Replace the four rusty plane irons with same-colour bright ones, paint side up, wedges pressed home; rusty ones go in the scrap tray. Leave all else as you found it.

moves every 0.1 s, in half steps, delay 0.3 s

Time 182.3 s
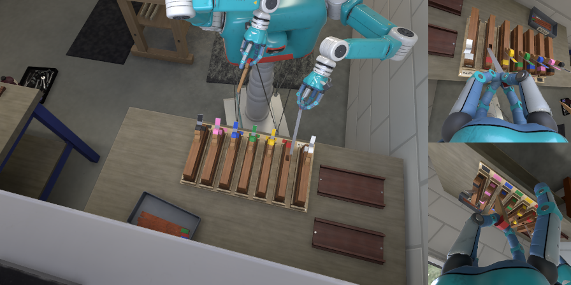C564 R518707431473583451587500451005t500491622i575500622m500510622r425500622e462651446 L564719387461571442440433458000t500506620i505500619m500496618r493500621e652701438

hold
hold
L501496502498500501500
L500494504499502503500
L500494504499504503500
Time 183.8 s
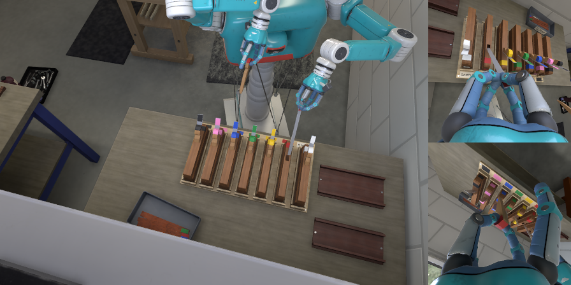C564 R518707431473583451587500451005t500491622i575500622m500509622r425500622e462651446 L564720386458570443440431460000t500506620i505500619m500496618r493500621e653702438

L500498500500502500500
L497500499500504500500
L498506494
L497512491t500478481r531499472
L495518487
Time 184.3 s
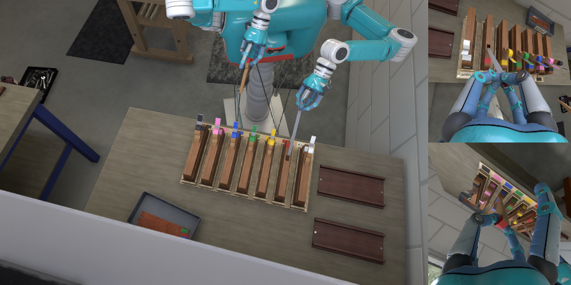C564 R518707431473583451587500451005t500491622i575500622m500509622r425500622e462651446 L564720386458570443439431460000t500506620i505500619m500496618r493500621e653702438

L495526481
L493538470
L491550463
L489556459
L489554459
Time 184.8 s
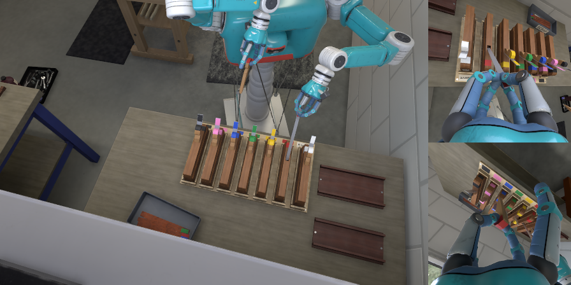C564 R518707431473583451587500451005t500491622i575500622m500509622r425500622e462651446 L562726382457570443439431460000t500506619i505500619m500496618r493500621e652705437

L491544465
L493534475
L494524483
L498516488e492500496
L498508494e497498499
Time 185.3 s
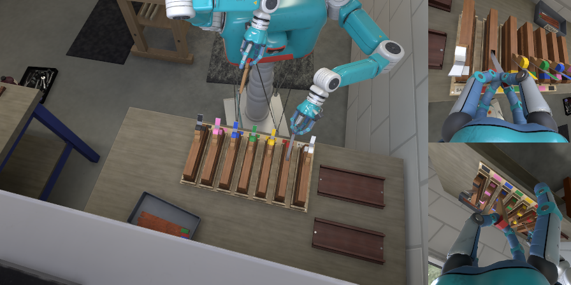C564 R518707431473583451587500451005t500491622i575500622m500509622r425500622e462651446 L560740371457571444439431460000t500506619i505500619m500496618r493500621e647714435

Lt500477480i470500471m500528473r531499472
hold
L501502502
R500496500 Lt500482485i475500479m500523481r525499480
R507494491 Lt500493496i490500495m500509495r510500495
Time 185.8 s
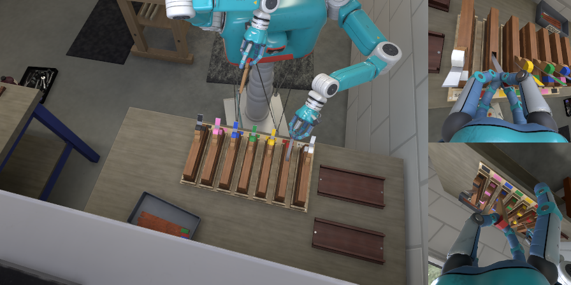C564 R518707431473583451587500451005t500491622i575500622m500509622r425500622e462651446 L559743369457570443439431461000t500506620i505500619m500496618r493500621e645715434

R517494477500498500500 L501502502t500501500i501500500m500499500r499500500
R534492453501494502500 Lt500502500i502500500m500498500r498500500
R550490433499492503500 L500496504t500502499i502500499m500498499r497500499
R559492418498492501500 L502486512t500503499i503500499m500497499r497500499
R563496415498492501500 L505474519t500511501i511500501m500489502r487500501
R564500413500492500500e557520475 L510460526t500515502i512500502m500488503
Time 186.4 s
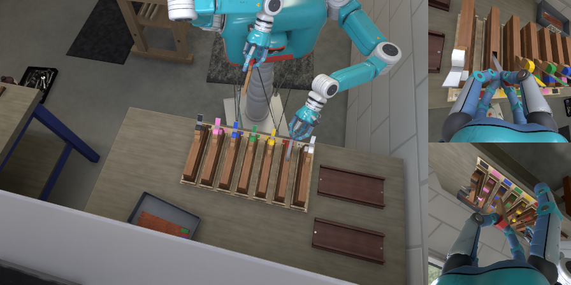C564 R524706424474583451588500453005t500491622i575500622m500509622r425500622e467653442 L559744369457570443439431460004t500510621i508500620m500493619r491500622e645715434

R565504410498490501500 L520446527t500510503i511500503m500488504r490500502
R564512413498490501500 L542444499i507500502
R563524415499490503500 L562446466t500500501m500495502
R559536418499488503500 L574454447
R556546422498488501500 L580458441i502500501
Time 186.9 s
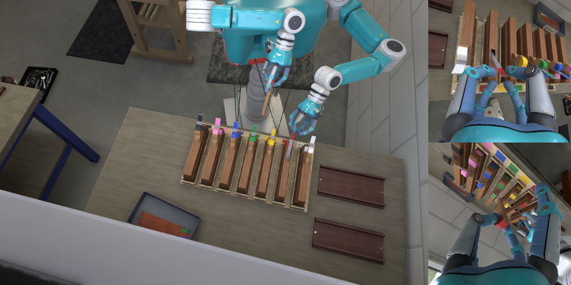C564 R539706402476583449591501459005t500491622i575500622m500509622r425500622e480658436 L561736373457570443439431461028t500523622i519500622m500482621r479500622e649711436

R550552433498490501500t500530474m500460454e553544483 L580464441r499500500
R542554442498490501500 L580468441
R532540459498492501500 L576474446
R519524476500494500500 L566478452
R507512489 L549480465
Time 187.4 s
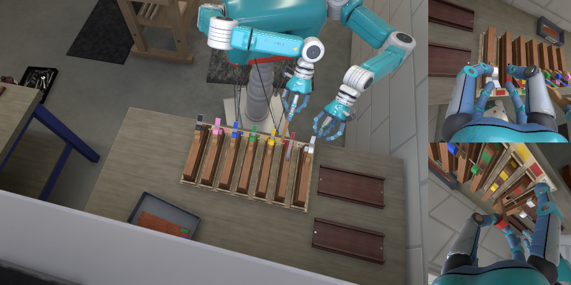C564 R555717380479582447595503468005t500491622i575500622m500509622r425500622e496670429 L581725360457570444439431460033t500523623i523500623m500477623r478500623e655707439

R500508494 L529486481
R499504496 L512492491
R499502498
R498500501 L501496502
hold
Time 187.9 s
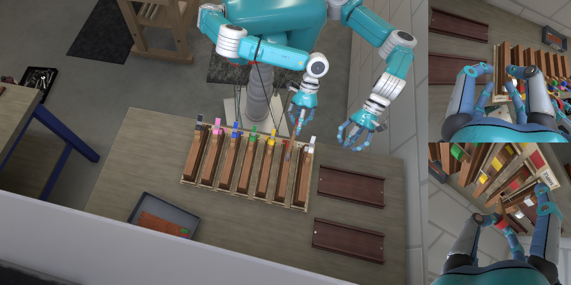C564 R559725373481582446596504472005t500491622i575500622m500509622r425500622e502676427 L596720348457570444439431460033t500523623i523500623m500477623r477500623e654705438

hold
hold
R500502504498500501500
R500508506498498501500
R500512506498498501500
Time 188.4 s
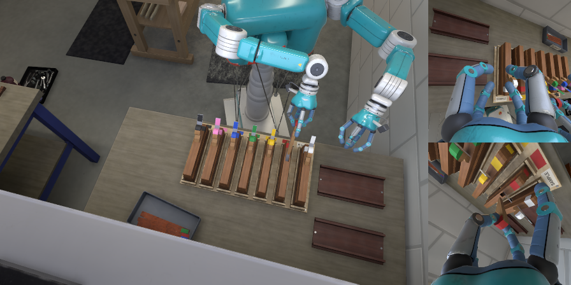C564 R559726372481582446596504472005t500491622i575500622m500509622r425500622e501677427 L597720348457570443439431461033t500523623i523500623m500477623r477500623e654705438

R500516504498498501500
R499518498
R497520492
R497520486
R496520484
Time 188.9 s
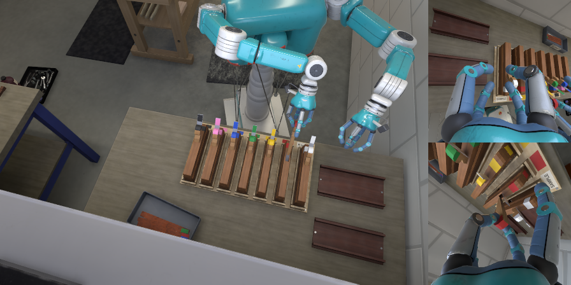C564 R559729373482581445596504473005t500491622i575500622m500509622r425500622e501677427 L597720348457570443439431460033t500523623i523500623m500477623r477500623e654705438

R494528479
R492538473
R490544467e505530490
R490546467e507530491
R492538471e506526493
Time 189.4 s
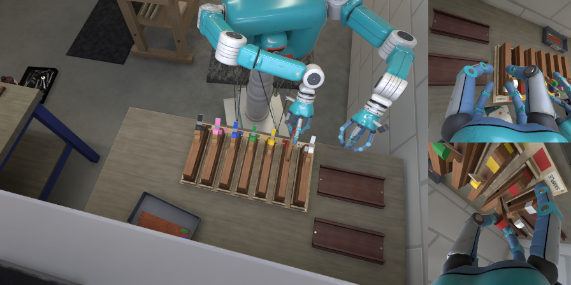C564 R558737368482581445596504474005t500491622i575500622m500509622r425500622e501684424 L597720348457570443439431460033t500523623i523500623m500477623r477500623e654705438

R494528479
R494520483
R495516487
R496512489
R493516486m500460455
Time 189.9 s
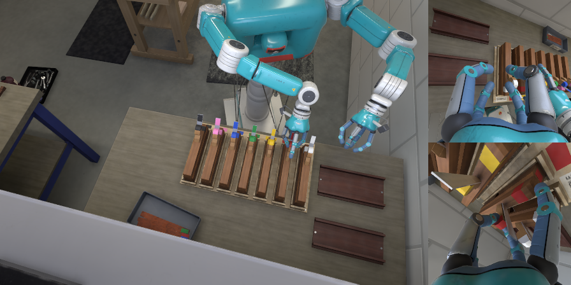C564 R556748360482582445596504474005t500491622i575500622m500509622r425500622e503690422 L597720348457570443439431460033t500523623i523500623m500477623r477500623e654705438

hold
R493512488t500531473m500461459
hold
Rt500532472
R492510490
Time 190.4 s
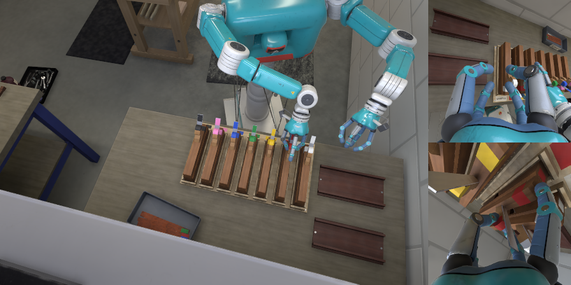C564 R556749359482581445596504474004t500490623i576500622m500508620r425500622e503692422 L597719348457570443439431461033t500523623i523500623m500477623r477500623e654705438

R493506494
R496500500
R497496503
R498492507
R498490507
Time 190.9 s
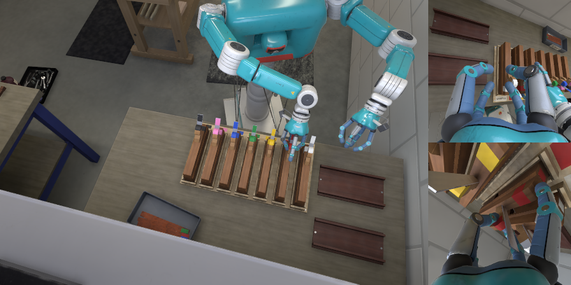C564 R556749359482581445596504474005t500490623i576500621m500508620r425500622e503691422 L597720348457570443439431461033t500523623i523500623m500477623r477500623e654705438

hold
hold
hold
R501496502t500526480m500467471 L505492509t500504500i504500500m500496500r496500500
R500496500t500510495m500486493 L514486516t500512500i512500500m500487500r488500500
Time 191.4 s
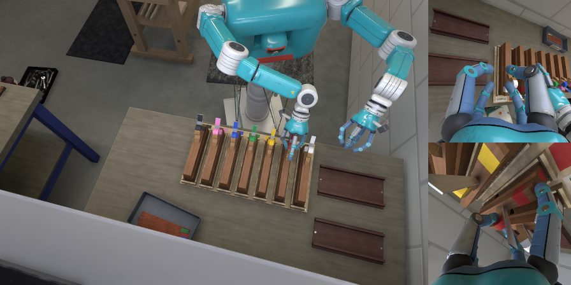C564 R556748360482582445596504474005t500490623i576500621m500508621r425500622e502690422 L597720348457570443439431460033t500523623i523500623m500477623r477500623e654705438

Rt500499500m500501500 L526476524t500518500i518500500m500482500r482500500
Rt500498500m500502500 L535470532
Rt500498499m500503499 L539468537
Rt500497499m500503499 L541466536
R501488508t500488500i509500495m500513501r490500495 L539466537m500498500
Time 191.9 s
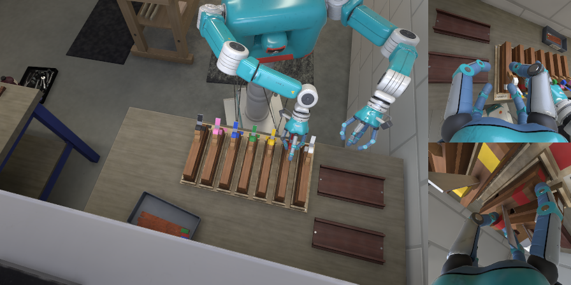C564 R556748360482582445596504474007t500488624i576500621m500509622r425500622e502691422 L600717350457570443439431461052t500534623i532500624m500468623r468500623e657704440

R502474512499498498500t500480500i514500492m500523501r488500494 L537470536
R505456519500498496500t500475500m500528501r485500491 L529476528
R506444528502498495500i513500491m500520501r488500491 L520482518
R505434537502498495500i509500494 L508488510
R501426544t500496500m500505500r494500495e484450514 L502494506
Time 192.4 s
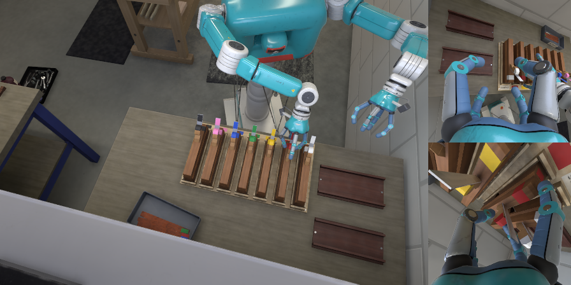C564 R556744361483581445597503474039t500473623i585500617m500525623r415500618e501687423 L611709360457570443439431461070t500542623i541500623m500459623r459500623e668701448

R500416551499500498500i503500497e482444520
R499414556i501500499e483444523
R497420555r497500497e485450523
R496428548e489458521
R499446537
